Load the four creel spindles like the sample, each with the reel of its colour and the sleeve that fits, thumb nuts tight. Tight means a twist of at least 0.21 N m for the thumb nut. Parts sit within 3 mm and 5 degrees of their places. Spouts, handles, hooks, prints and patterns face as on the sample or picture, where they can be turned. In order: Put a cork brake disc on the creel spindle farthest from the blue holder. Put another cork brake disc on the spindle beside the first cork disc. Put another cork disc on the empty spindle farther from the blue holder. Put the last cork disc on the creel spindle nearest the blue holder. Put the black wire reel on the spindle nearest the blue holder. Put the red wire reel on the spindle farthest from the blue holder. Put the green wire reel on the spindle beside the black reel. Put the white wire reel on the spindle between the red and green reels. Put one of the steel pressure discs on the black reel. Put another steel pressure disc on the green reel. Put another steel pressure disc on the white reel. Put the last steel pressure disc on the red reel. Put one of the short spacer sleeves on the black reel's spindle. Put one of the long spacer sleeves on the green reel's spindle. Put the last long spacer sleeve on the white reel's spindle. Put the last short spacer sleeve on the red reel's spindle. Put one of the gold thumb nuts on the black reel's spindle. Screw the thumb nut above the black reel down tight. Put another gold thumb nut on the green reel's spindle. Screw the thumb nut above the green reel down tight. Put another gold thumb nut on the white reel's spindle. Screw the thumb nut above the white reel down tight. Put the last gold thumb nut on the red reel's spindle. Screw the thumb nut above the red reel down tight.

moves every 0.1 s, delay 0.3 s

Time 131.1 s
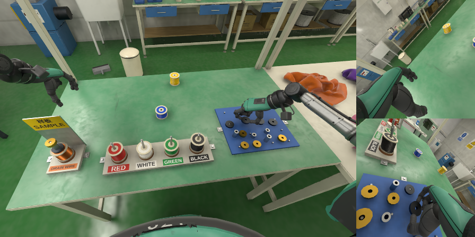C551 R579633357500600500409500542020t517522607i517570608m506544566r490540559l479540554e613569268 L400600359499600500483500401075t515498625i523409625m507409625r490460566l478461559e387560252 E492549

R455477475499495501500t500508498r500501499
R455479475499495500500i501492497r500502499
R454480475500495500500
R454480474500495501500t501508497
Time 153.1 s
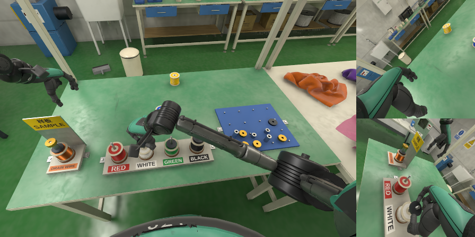C551 R474618320500600500418500557020t517523606i517570608m506545563r490543556l478541551e572589280 L400600359499600500483500401075t515498625i523409625m507409625r490460566l478461559e387560252 E492549

R500511499
R500505500
R500502500t499506499i501492497
Rt499504499i501493498
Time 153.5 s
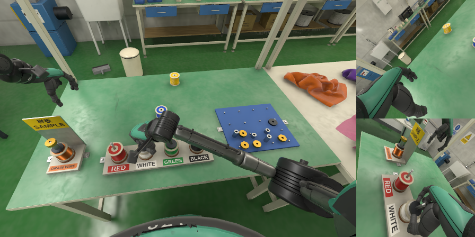C551 R473625319500600500421500561020t517523606i517570608m506545563r490543556l478541551e572591277 L400600359499600500483500401075t515498625i523409625m507409625r490460566l478461559e387560252 E492549

hold
hold
Rt500502499i500497499
Rt501500500i500499500
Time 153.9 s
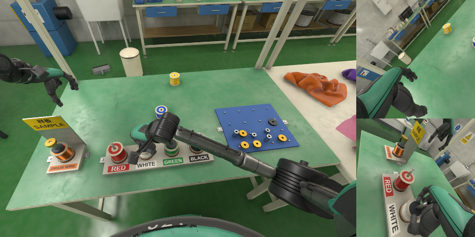C551 R474626320500600500421500561020t516522607i517570608m506545563r490543556l478541551e572592277 L400600359499600500483500401075t515498625i523409625m507409625r490460566l478461559e387560252 E492549

Rt500499500i500501500
Rt500498500i500502500
Rt499497500i500502500
Rt499497500i500503500
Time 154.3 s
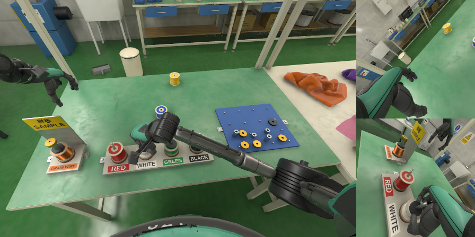C551 R474626320500600500421500561021t517522607i517571608m506545563r490543556l478541551e572592277 L400600359499600500483500401075t515498625i523409625m507409625r490460566l478461559e387560252 E492549

Rt499494501i499507500m500499505r500498503l500500502
Rt499496500i498508500r500497504l500499503
Rt498497500i498507499m500499510r500498506l501498506
Rt499499500i499502500m500500508
R502490500t501499500i500499500m500501508l500500503
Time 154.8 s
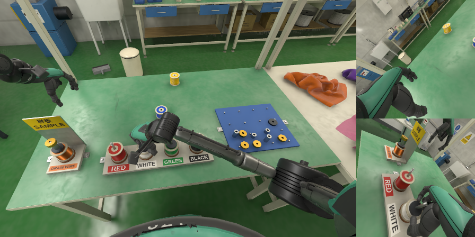C551 R474626320500600500421500561026t516518607i517574608m506545563r490543557l478541551e572592277 L400600359499600500483500401075t515498625i523409625m507409625r490460566l478461559e387560252 E492549

R505471501m500501507r500500502l500500502
R515458504t501500500i500498500r500500502l500500502
R529459508500499499500i500499500m500500499r500500502e522485511
R542469512r500500502
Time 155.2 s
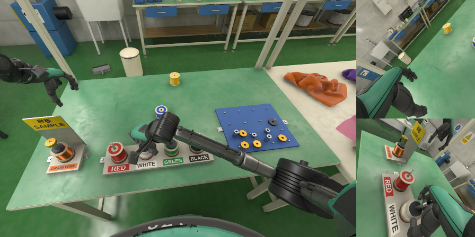C551 R474625319500600500421500561031t515515607i516580607m506544574r490541563l479540557e572591277 L400600359499600500483500401075t515498625i523409625m507409625r490460566l478461559e387560252 E492549

R551479515500499500500m500499496
R555488516500499500500
R556494516500498500500r500500501
R556498515
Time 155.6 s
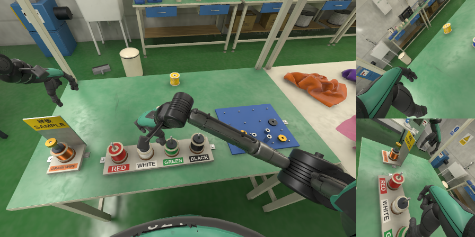C551 R484610322500600500420500561031t516515607i516578608m506544576r490540565l478540559e580587281 L400600359500600500483500401075t515498625i523409625m507409625r490460566l478461559e387560252 E492549

R556501515
R556502516499499500500
R556504516l501499501
R556505516500499500500
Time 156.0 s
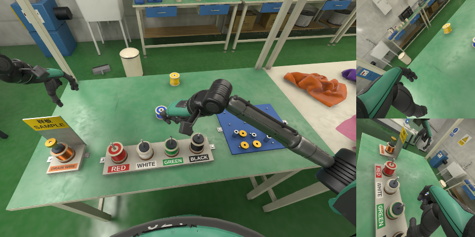C551 R506607328500600501419500559030t516515607i516578608m506543574r490540566l478540559e598580276 L400600359500600500483500401075t515498625i523409625m507409625r490460566l478461559e387560252 E492549

R556506516500498500500
R556506516
R556506516
R555507516500499500500
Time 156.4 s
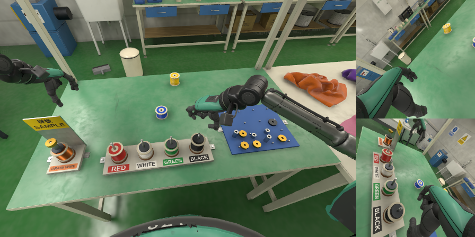C551 R528608335500600500418500558030t516515607i516578608m506543574r490540566l479539560e613569268 L400600359500600500483500401075t515498625i523409625m507409625r490460566l478461559e387560252 E492549

R555508516
R555509516500498499500
R556510515
R555510516500498500500
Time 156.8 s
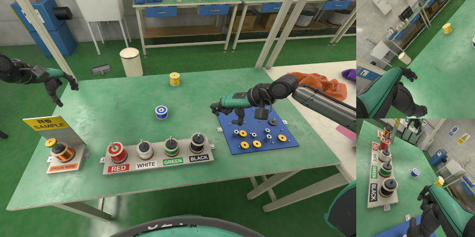C551 R551611341500600500417500556030t516515607i516578608m506543574r490540566l479539560e621559262 L400600359500600500483500401075t515498625i523409625m507409625r490460566l478461559e387560252 E492549

R555511515
R554512515
R555513515500499499500
R554515516
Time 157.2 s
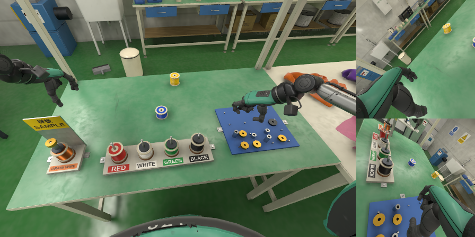C551 R573615347500600500416500554030t516515607i516578608m506543574r490540566l479539560e624555259 L400600359500600500483500401075t515498625i523409625m507409625r490460566l478461559e387560252 E492549

R553518516501498499500
R548524514
R541531511
R528534508
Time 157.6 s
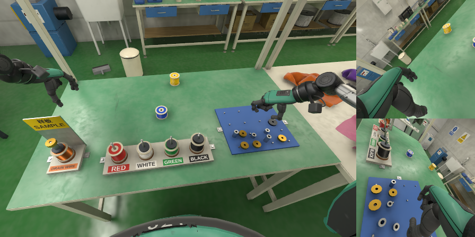C551 R597621354499600500415500553030t516515607i516578608m506543574r490540566l479539560e620560263 L400600359499600500483500401075t515498625i523409625m507409625r490460566l478461559e387560252 E492549

R513533504500499499500
R504527501
R500519500
R500510500
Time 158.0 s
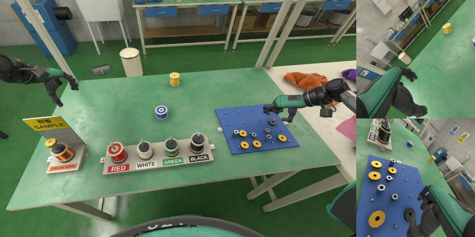C551 R611631358499600500415499552030t516515607i516578608m506543574r490540566l479539560e615565270 L400600359499600500483500401075t515498625i523409625m507409625r490460566l478461559e387560252 E492549

R500504500
hold
hold
Rt500502499i500497500
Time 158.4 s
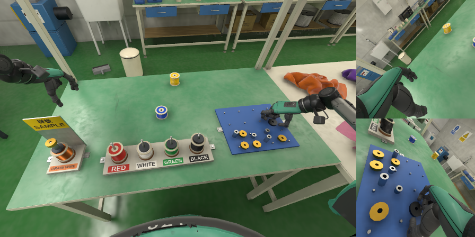C551 R612639358500600500414500551030t516515607i516578608m506543574r490540566l479539560e611568273 L400600359499600500483500401075t515498625i523409625m507409625r490460566l478461559e387560252 E492549

Rt501504499i501495500
Rt501505499
Rt501505500i501495500
Ri500495500
Ri500495500
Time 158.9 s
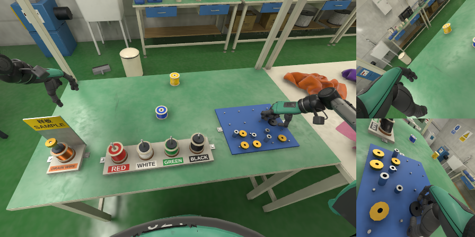C551 R612640358500600500414500551026t516518606i516575607m506543574r490540566l479539560e611568273 L400600359499600500483500401075t515498625i523409625m507409625r490460566l478461559e387560252 E492549

Rt500498500i500500501
Rt499501499i500498499m500500499r500500499l500501499
Rt500504498i501496498m500500497r500500497l500500497
Rt500507498i501494497l501500497
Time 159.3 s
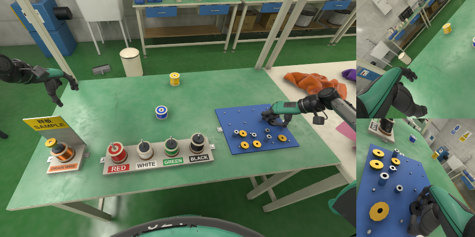C551 R612640358500600500414500551021t517521607i517571607m506543574r490540566l479539560e611568273 L400600359499600500483500401075t515498625i523409625m507409625r490460566l478461559e387560252 E492549

R500499500i501494498m500500497r500500497l501500497
R500495500t501507499i501492499m500500497r500500497l501501497
R500490500m500500497
R498483500t501508498i501492498m500500497r500500497l500500498
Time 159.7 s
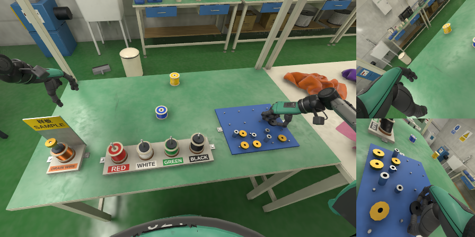C551 R612640358500600500414500551020t516522606i517570606m506543571r490540563l479539557e611568273 L400600359499600500483500401075t515498625i523409625m507409625r490460566l478461559e387560252 E492549

R494478499m500500497r500500497l500500498
R481471495500499500500e517487484
R466468491500498500500m500500497r500501497l500501498e520484479
R452471487
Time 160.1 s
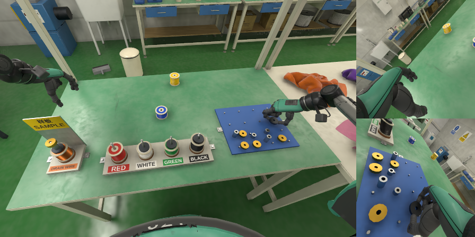C551 R612635358500600500414500551019t517522607i517569608m506543568r490540561l479540554e612567272 L400600359499600500483500401075t515498625i523409625m507409625r490460566l478461559e387560252 E492549

R445477485499498501500
R443482484499497501500m500501498r500501499l500501499
R443484485500497501500
R442486485500497501500
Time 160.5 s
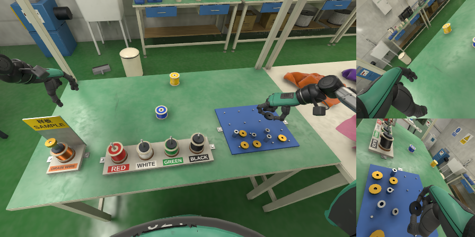C551 R598624355501600500413501550019t517522607i517570608m506543565r490541557l479541552e619561264 L400600359499600500483500401075t515498625i523409625m507409625r490460566l478461559e387560252 E492549

R441487484500497501500m500501499r499501499
R442488485500496501500
R442489485500496500500
R442490485500497500500
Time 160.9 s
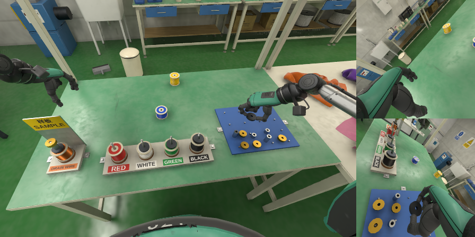C551 R572617348500600500411500545020t517522607i517570608m506545563r490542557l478541551e621559261 L400600359499600500483500401075t515498625i523409625m507409625r490460566l478461559e387560252 E492549

R442490485500497500500
R442490485500496501500
R441490485500496501500
R441491484500496501500
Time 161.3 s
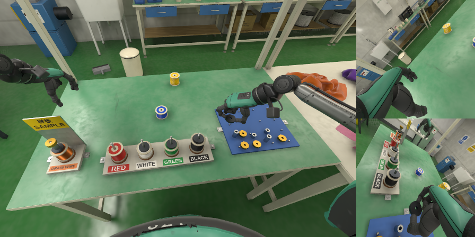C551 R551614342501600500409501542020t517522607i517570608m506545562r490542556l478541551e619562264 L400600359499600500483500401075t515498625i523409625m507409625r490460566l478461559e387560252 E492549

R441491484500497500500
R441491484500497500500
R442491485500496500500
R442492485500496501500
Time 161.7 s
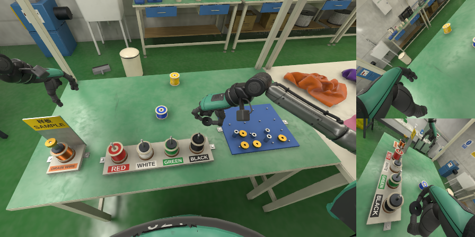C551 R528610336500600500407500537020t517522607i517570608m506545562r489542556l478541551e611570270 L400600359499600500483500401075t515498625i523409625m507409625r490460566l478461559e387560252 E492549

R442493485500497500500
R441494484500497500500
R441494484500497500500
R441495484500497501500
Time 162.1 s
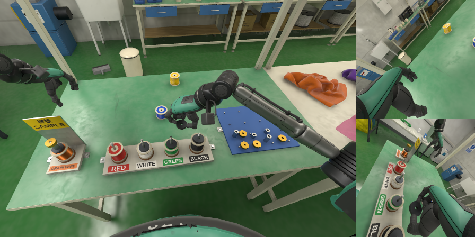C551 R504607331500600500405500533020t517522607i517570608m506545562r489542556l478541551e598577279 L400600359499600500483500401075t515498625i523409625m507409625r490460566l478461559e387560252 E492549

R442495484500497501500
R442497484501497501500
R442498485501497500500
R444503485
